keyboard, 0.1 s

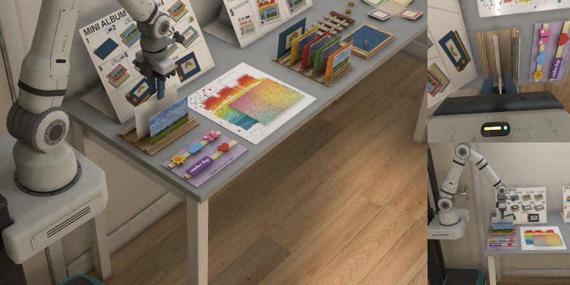R -150 1152 1595, -1 100 -1, 74 0 -67, 22. Base. Camera 1286, 1 64 77, 100 -1 0

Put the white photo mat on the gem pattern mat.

> f4 x1
